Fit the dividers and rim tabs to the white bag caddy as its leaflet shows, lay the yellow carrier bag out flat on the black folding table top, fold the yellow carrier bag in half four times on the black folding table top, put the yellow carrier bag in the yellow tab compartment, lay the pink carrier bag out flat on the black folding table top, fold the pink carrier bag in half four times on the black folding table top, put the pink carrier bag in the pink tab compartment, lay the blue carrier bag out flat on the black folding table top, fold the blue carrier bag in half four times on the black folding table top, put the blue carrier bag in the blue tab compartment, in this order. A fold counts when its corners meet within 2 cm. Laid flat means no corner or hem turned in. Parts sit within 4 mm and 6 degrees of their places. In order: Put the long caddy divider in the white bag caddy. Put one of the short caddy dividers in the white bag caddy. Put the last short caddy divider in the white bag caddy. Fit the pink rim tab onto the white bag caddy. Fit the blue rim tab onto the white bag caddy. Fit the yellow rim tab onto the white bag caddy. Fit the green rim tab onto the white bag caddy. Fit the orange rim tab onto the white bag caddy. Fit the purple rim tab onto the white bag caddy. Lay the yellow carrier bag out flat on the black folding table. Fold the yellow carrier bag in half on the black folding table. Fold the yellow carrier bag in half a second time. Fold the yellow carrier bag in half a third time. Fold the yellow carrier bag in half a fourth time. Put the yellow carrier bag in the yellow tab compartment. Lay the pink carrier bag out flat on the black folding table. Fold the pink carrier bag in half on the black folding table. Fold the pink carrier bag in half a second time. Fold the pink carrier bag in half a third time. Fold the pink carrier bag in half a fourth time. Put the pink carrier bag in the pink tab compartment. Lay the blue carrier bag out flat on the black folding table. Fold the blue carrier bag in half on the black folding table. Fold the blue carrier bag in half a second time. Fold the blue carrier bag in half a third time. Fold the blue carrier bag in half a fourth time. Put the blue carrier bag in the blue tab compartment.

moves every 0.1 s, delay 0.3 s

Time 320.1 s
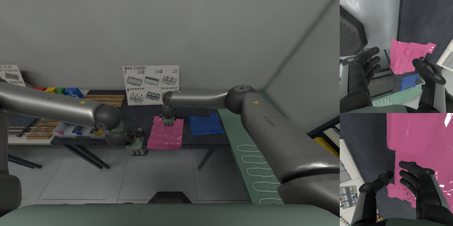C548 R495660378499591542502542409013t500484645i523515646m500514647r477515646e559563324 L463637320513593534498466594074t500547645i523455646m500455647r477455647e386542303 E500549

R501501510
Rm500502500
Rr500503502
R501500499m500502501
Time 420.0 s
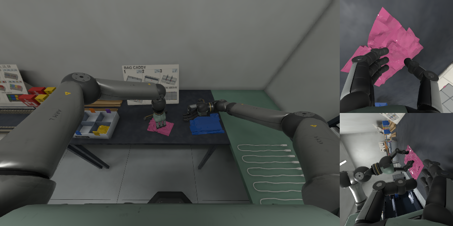C548 R520635377402521498521598500021t500527611i523566647m500566647r477566646e607576306 L479659370492598518461480590035t500527645i523475646m500475646r477476647e430553322 E500549

L502500492499517500500
L503500492499517500500m500498501r500496501
L502501492500517500500
L502500492500517499500
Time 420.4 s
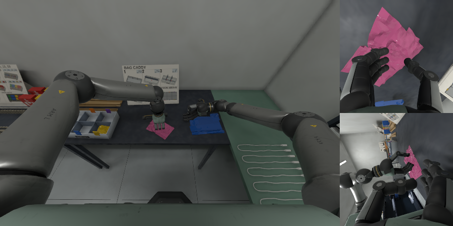C548 R520635377402521498521598500021t500527611i523566647m500566647r477566646e607576306 L480659367498598519489481598035t500527645i523475646m500475646r477476647e426551321 E500549

L501500491500517500500r500495500
L502501491501517500500m500499500
L502501492500517500500
L502500491500517500500r500497501
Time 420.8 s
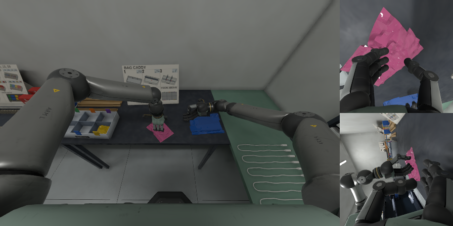C548 R520635377402520498520598500021t500527611i523566647m500566647r477566646e607576306 L482659364502598519512481598035t500527645i523475646m500475647r477475647e423549321 E500549

L502500491500517500500
L502500491500517499500m500498500r500498501
L502500491500518499500
L502501490500518500500
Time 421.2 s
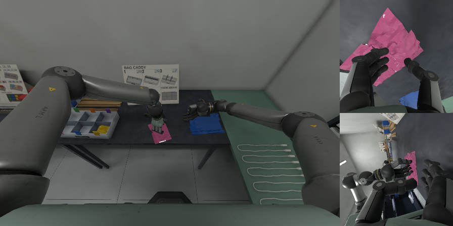C548 R520635377402521498521598500021t500527611i523566647m500566647r477566646e607576306 L483659360507598517539481590035t500527645i523475646m500475646r477473646e422547320 E500549

L502501492500516500500
L502500493500512500500m500499501r500498501
L501500495500508500500
hold
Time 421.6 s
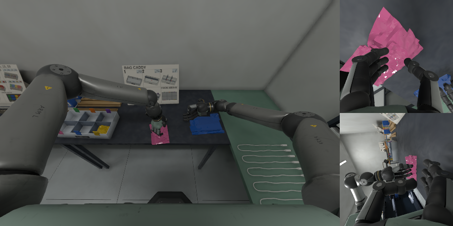C548 R520634377402521498521598500021t500527611i523566647m500566647r477566646e607576306 L485659357512598514562481576035t500527645i523475646m500474646r477474646e420546320 E500549

hold
L499501499
R498499498 L499499499t500502500i500498500m500497500r500497501
R495499495 L499490499t500505500i500494500m500493500r500492501
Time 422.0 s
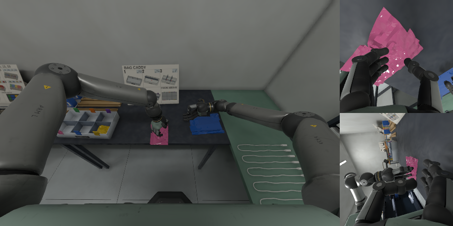C548 R520635377402521498521598500021t500527611i523566647m500566647r477566646e607576306 L485659356513598513569481570035t500527645i523475646m500474647r477474647e420545320 E500549

R492500491 L499481499501499499500t500509500i500491500m500489500r500488500
R490500488 L498481497502493497500t500511500i500489500m500489500r500489499
R490500487 L497487493503487495500t500512500i500488500m500490500r500490499
R490500488 L496491488503484494500t500513500i500488500m500490500r500491500
R490500488 L495492484503483494500t500510500i500491500m500492500r500493500e484499495
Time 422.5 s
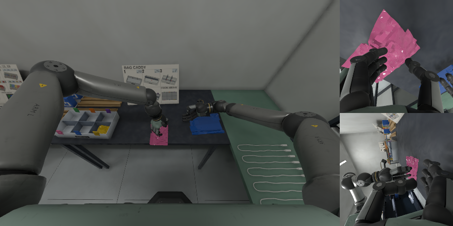C548 R518635375402521498520598500021t500527611i523566647m500566647r477566646e607575305 L485655355514598513569481570044t500531645i523470646m500469647r477468647e418542319 E500549

R489500488 L494493481503483494500e482501494
R490500488 L494494478504484494500e483504494
R490501488 L493496476504484494500
R490500488 L494495475503483494500
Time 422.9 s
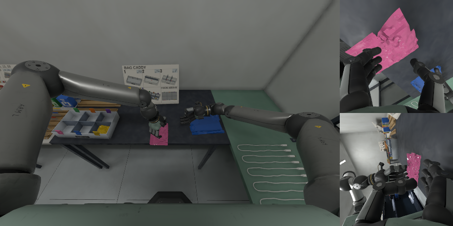C548 R515635371402521498521598500021t500527611i523566647m500566647r477566646e609575304 L484651352517596520553474581066t500542645i523459647m500459647r477458647e410541317 E500549

R490500488 L494496475503483494500
R491500488 L495498477503484494500
R491500489 L497499480504485495500
R490500489 L498500482506486496500
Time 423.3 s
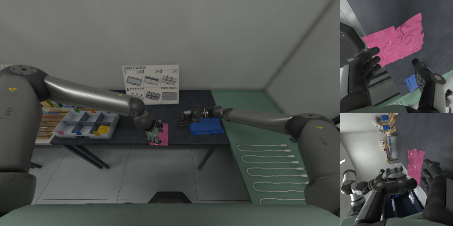C548 R510636365402521498521598501021t500527611i523566647m500566647r477566646e610575303 L482649341520593531525464590074t500546645i523455646m500455647r477455647e403544314 E500549

R490500489 L499505484509492498500
R491500489 L500511486513497500500
R494500492 L500517487515498501500e525523510
L500522487516499502500e529532509
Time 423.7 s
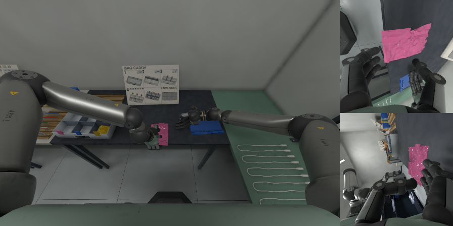C548 R506637360402521498521598500021t500527611i523566647m500566647r477566646e611575303 L480649333518589542500457590074t500547645i523455646m500455647r477455647e402547314 E500549

L501526489516499502500e528542505
L501526490514499501500e523541500
L500516493509500501500e513525498
L499505496e506507499
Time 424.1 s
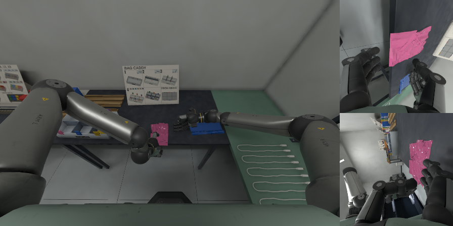C548 R504637358402521498521598501021t500527611i523566647m500566647r477566646e612575303 L480655328516580558498442581074t500547645i523455646m500455647r477455647e412558317 E500549

Le503498500
hold
L501500500
L501504505500499500500
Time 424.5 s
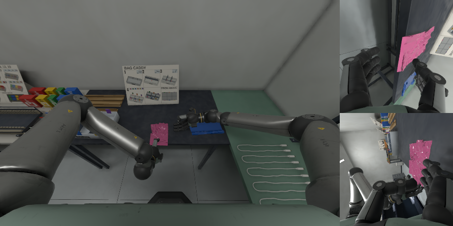C548 R504637357402521498521598500021t500527611i523566647m500566647r477566646e611575303 L480663325514570570499429570074t500547645i523455646m500455647r477455647e417570317 E500549

L502509510
L502513507500499501500
L501513502
L500512499
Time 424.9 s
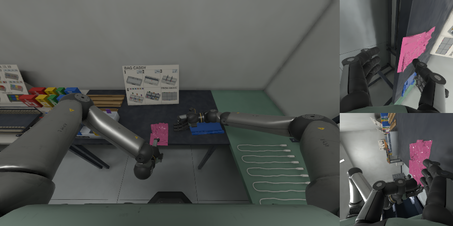C548 R504637358402521498521598500021t500527611i523566647m500566647r477566646e611575303 L481664326514570571499429570074t500547645i523455646m500455647r477455647e419568318 E500549

L500509499
L499505499
hold
Lt500496500
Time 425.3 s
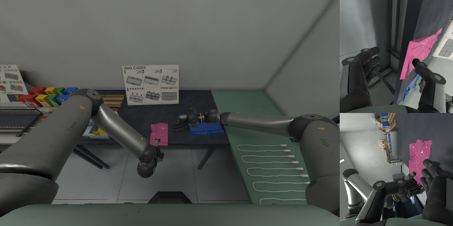C548 R504637358402521498521598500021t500527611i523566647m500566647r477566646e611575303 L481670329512569571498429570074t500547645i523455646m500455647r477455647e428566320 E500549

Lt500495500
Lt500494500
L498500499t500493501
L496500498t500492501
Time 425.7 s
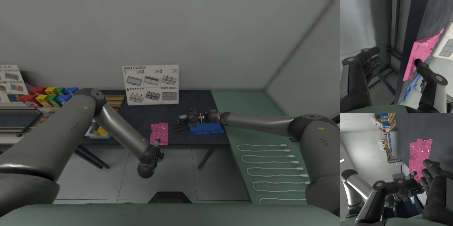C548 R504637358402521498521598500021t500527611i523566647m500566647r477566646e611575303 L481671329512569571498428570079t500551644i523455646m500455647r477455647e430566321 E500549

L495500494
L495500491t500492500
L497501492t500492500
Lt500491500
Lt500491500
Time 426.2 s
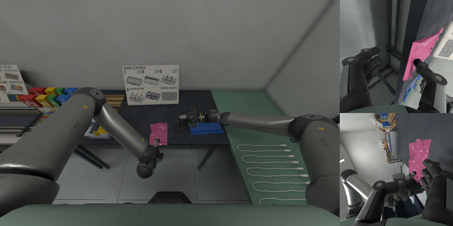C548 R503637358402520498520598500021t500527611i523566647m500566647r477566646e611575303 L480671328512569571498428569077t500550645i523455646m500455647r477455647e429565321 E500549

Lt500490500
R496500500 L500500498t500495500i500502500m500501500r500502500
R482503500 L501492504t500498500i500505500m500505500r500505500
R467506500 L502484512t500499500i500509500m500508500r500508500
R464507499 L501485519i500511500m500511500r500511500e510470505
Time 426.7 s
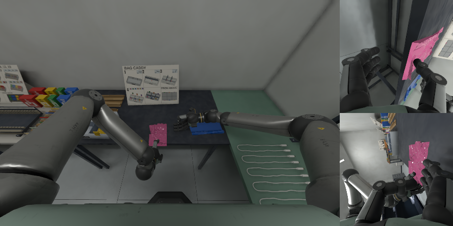C548 R504637358402521498521598500021t500527611i523566647m500566647r477566646e611575303 L479671327512569572498428569077t500549645i523455646m500455647r477455647e428566321 E500549

R470507499 L500491519t500501500i500512500m500512500r500512500e518468506
R482507499 L501494509i500512500m500512500r500512500e509483502
R491507499 L501494499i500512500m500512500r500512500e499496500
R495508498 L500495494i500512500m500512500r500512500e495502499
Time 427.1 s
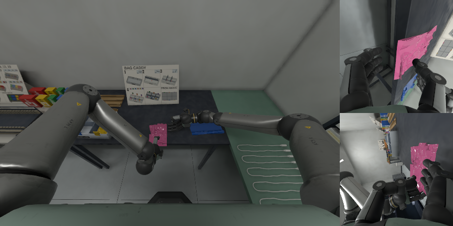C548 R492640358402520498520598500021t500527611i523566647m500566647r477566646e605579306 L480667332512570571498429570068t500547645i523462647m500462647r477462647e428560321 E500549

R497507499 L499495495i500499500m500512500r500512500e493503500
R498507499 L499495495t500498500i500500499m500500499r500500499e493504500
R499507499 L501495495t500492500i500502499m500501499r500500499e494504500
R500504499 L500498495t500490500i500505499m500500499r500500499e497504500
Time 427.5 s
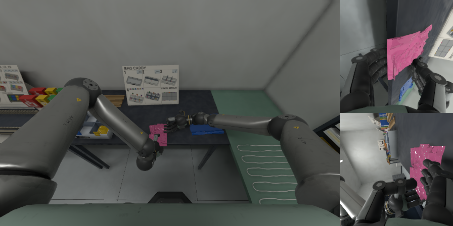C548 R487643358402520498520598500021t500527611i523566647m500566647r477566646e600582308 L480665334512570571499429570056t500548645i523474647m500474647r477474647e428557322 E500549

L500500495t500499500i500500501m500501500r500501500e500503501
Lt500499500i500502501m500504501r500504501e501501501
R500500499 L500499498t500497500i500504501
Lt500492500i500505500m500504500r500504500
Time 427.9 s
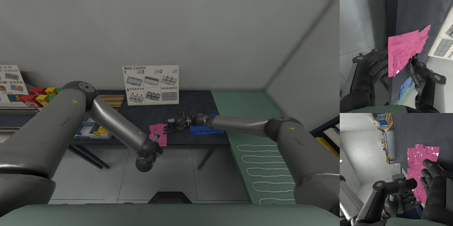C548 R487646358402520498520598500021t500527611i523566647m500566647r477566646e599584308 L480663332512570571498429570046t500543645i523477646m500479646r477479646e425560321 E500549

Lt500489500i500506500m500504500r500504500
Lt500488500i500505500
Lt500488500m500502500
Lt500488500
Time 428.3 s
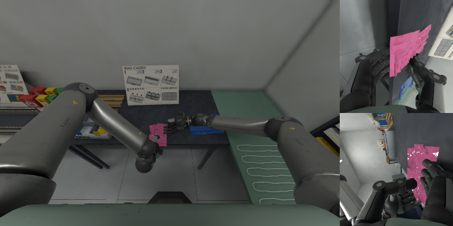C548 R487646358402520498520598500020t500527611i523565647m500565647r477565647e599584308 L480664332512570571498429570041t500541645i523479647m500482647r477482647e425561321 E500549

Lt500488500
Lt500496500i500503500m500503500r500503500
Lt500497501i500503500
Lt500496501i500503500m500503500
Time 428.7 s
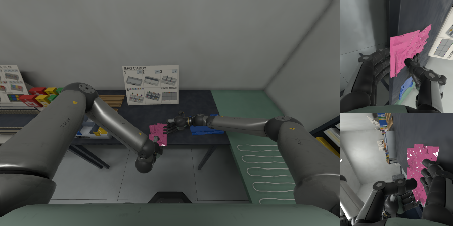C548 R487646358402521498521598500020t500527611i523565647m500565647r477565647e599584308 L480664332512570571498429570026t500528645i523485647m500485647r477485647e425561321 E500549

Lm500504500r500503500
Lt500495500i500504499m500504499r500503500
Lt500494499i500505498m500504499
Lt500494499m500504499
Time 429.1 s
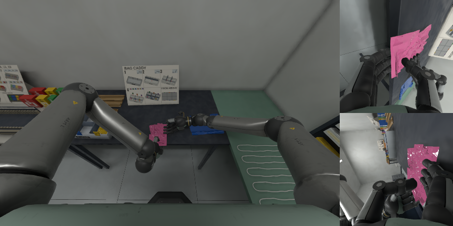C548 R487646358402521498521598500020t500527611i523565647m500565647r477565647e599584308 L480664332512570571498429570016t500521646i523487647m500488647r477488647e425561321 E500549

Lt500494499i500505498m500503499
Lt500494499m500504499
Lt500494499m500505498
Lm500505498
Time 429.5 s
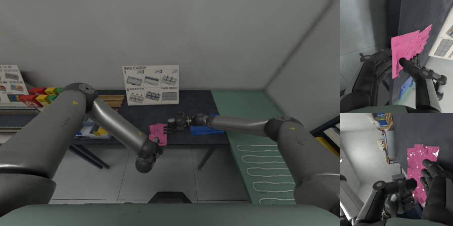C548 R487646358402521498521598500020t500527611i523565647m500565647r477565647e599584308 L480664332512570571498429570005t500514645i523488647m500491646r477490647e425561321 E500549

Lm500505498
Li500503499
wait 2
R500501499 L500492502495500500500e490486500
L500486504490500500500e477480496
R499501499r500501500 L500484505489500500500i500499501m500502499e472482494
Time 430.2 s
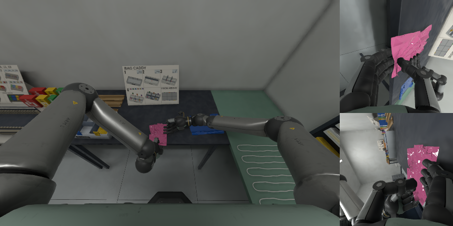C548 R487646358402521498521598500020t500527611i523565647m500565647r477565647e599584308 L480664332512570571498429570001t500510645i523489646m500492646r477490647e425561321 E500549

R499501499 L500484507489501500500e471485493
L500485507488501500500e477483495
L500487506488500500500
L501487508487500499500
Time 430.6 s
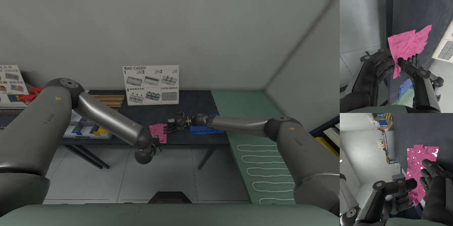C548 R487647358402521498521598500019t500527611i523564647m500564647r477564647e598584308 L480659333512579560498440580000t500509645i523488647m500492646r477491647e417556319 E500549

Ri500502499 L500488509485500500500
L499488509484500500500
L499489510484500500500
L499490512484500500500
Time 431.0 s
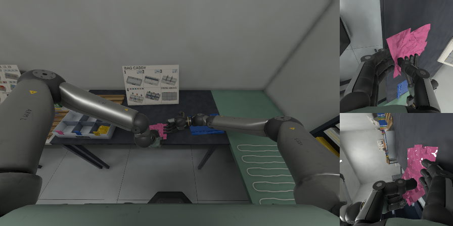C548 R487647358402521498521598500019t500527611i523564648m500564647r477564647e599584308 L480654336513588546498453588000t500509645i523488647m500492646r477491647e409548317 E500549

L499492512484500500500
L500494512486500500500
L500495512487500500500
L499496513487500499500
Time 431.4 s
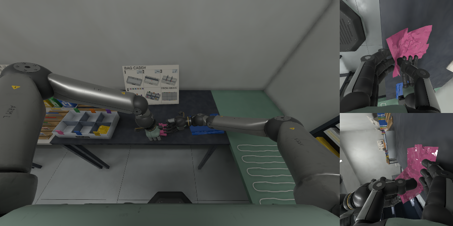C548 R487647358402521498521598500019t500527611i523564647m500564647r477563647e599584308 L480650340513596524498476597000t500509645i523488647m500492646r477491647e406542315 E500549

L499496513488500500500e514499505
L499497513489500500500e518499506
L499498513489500500500
L499499512489500500500
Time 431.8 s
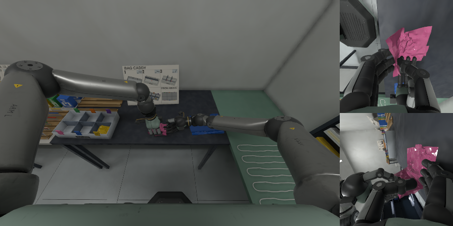C548 R487647358402521498521598500019t500527611i523564647m500564647r477563647e599584308 L479648346514599503498497600000t500509645i523488647m500492646r477491647e409542316 E500549

L500499512490500500500
L499502512491500500500
L499504513492500500500
L498506512492500500500
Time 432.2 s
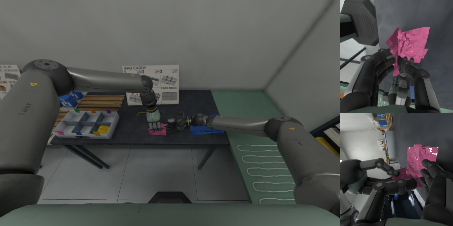C548 R487647358402521498521598500019t500527611i523564647m500564647r477563647e599584308 L479647351514598486498514599000t500509645i523488647m500492646r477491647e416542319 E500549

L499507511492500500500
L499508510493500501500
L500508509494500500500
L500508508495500500500
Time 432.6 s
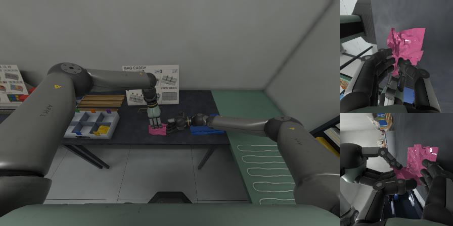C548 R487647358402521498521598501019t500527611i523564647m500564647r477562647e599584308 L479649357515595473498528596000t500509645i523488647m500492646r477491647e427545321 E500549

L499508506497500500500
L499508505498500500500
L498509505498500500500
L499510505498499500500
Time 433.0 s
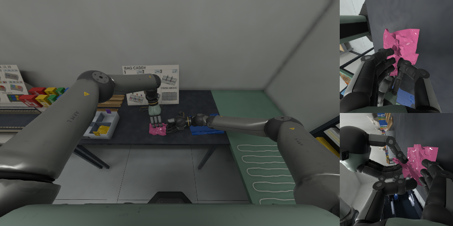C548 R487647357402520498520598501019t500527611i523564647m500564647r477563647e599584308 L479653361515592463498538592000t500509645i523488647m500492646r477491647e441551323 E500549

L499510504498500500500
hold
hold
hold
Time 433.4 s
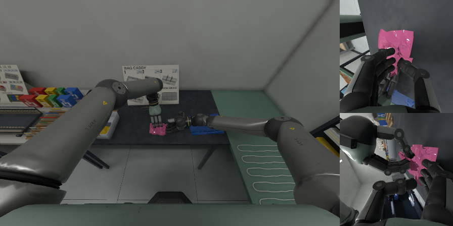C548 R487647358402520498520598501019t500527611i523564647m500564647r477563647e599584308 L479657364515590459498541591001t500509645i523488647m500491646r477490647e451558322 E500549

hold
hold
hold
hold
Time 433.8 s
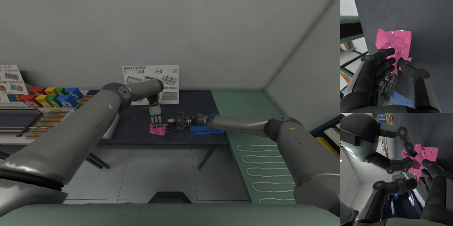C548 R487647358402520498520598501019t500527611i523564647m500564647r477563647e599584308 L479658365515590459499542591001t500509645i523488647m500491646r477490647e454561321 E500549

L499499498
L499499499t500503500i500501499m500498500r500499500
L499498503502500501500t500508500i500498499m500494500r500495500
L500498506504500502500t500512500i500494499m500489500r500492500
L500498507505501502500t500512500i500490500m500489500r500489500
L499499507506501502500t500512500i500488500m500489500r500488500
L499499507508500502500t500509500m500492500
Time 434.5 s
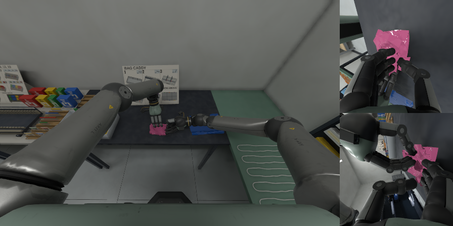C548 R487647358402520498520598501019t500527611i523564647m500564647r477563647e599584308 L478658366514590460498541591004t500511645i523489647m500490646r477489647e454561321 E500549

L497500506511499502500i500494500r500494500
L496500506513499502500
L495499506514499502500
L497500504515499502500
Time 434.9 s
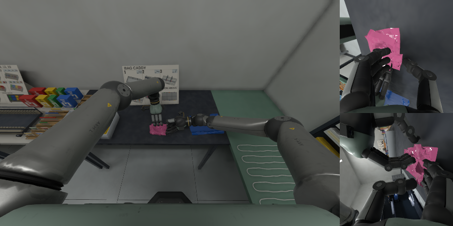C548 R486647357402520498520598501019t500527611i523564647m500564647r477563647e598584308 L478658370511594468498532595029t500524645i523477646m500477646r477477647e453559321 E500549

L499501500514499502500
L500502499512499501500
L499503499511499501500
L499504498511499501500
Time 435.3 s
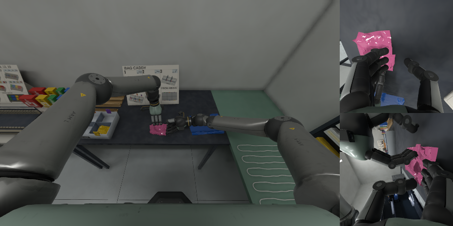C548 R487647357402521498520598501019t500527611i523564647m500564647r477563647e599584308 L477659373508599489495512599035t500527645i523475646m500475646r477474647e437553323 E500549

L500504498510499501500
L500502498506499501500
hold
hold
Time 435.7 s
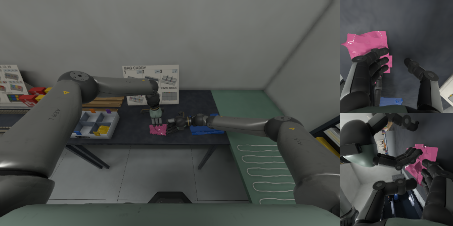C548 R487647358402521498520598501019t500527611i523564647m500564647r477563647e599584308 L477660374506600504494496600035t500527645i523475646m500475646r477474647e427551322 E500549

R500500499 Li500499501
R501497499
R502494499
R504493499
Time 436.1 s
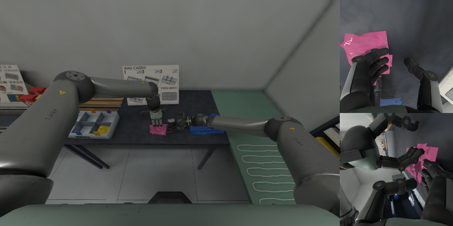C548 R487647358402520498520598501019t500527611i523564647m500564647r477564647e599584308 L477660374504599512493489599035t500527645i523475646m500475646r477474647e426551322 E500549

R506495500
R510497500
R513498500 Li500498501
R516498500
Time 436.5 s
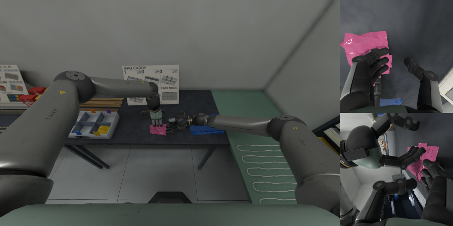C548 R488645358402521498521598500021t500527611i523565647m500566647r477565647e600583307 L477660374504599512493489599035t500527645i523475646m500475646r477474647e426551322 E500549

R516498500
R513498502 Li500498502
R510497504
R508494509
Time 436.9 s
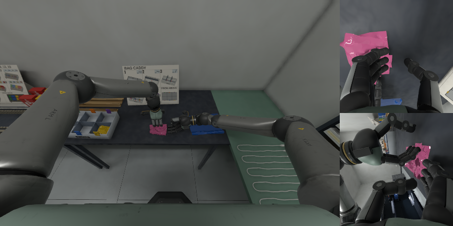C548 R494644358402521498521598500021t500527611i523565647m500566647r477565647e603581306 L477660374504599512493489599035t500527645i523475646m500475646r477474647e426551321 E500549

R507492514
R505491518 Li500497501
R503490519
R501493512
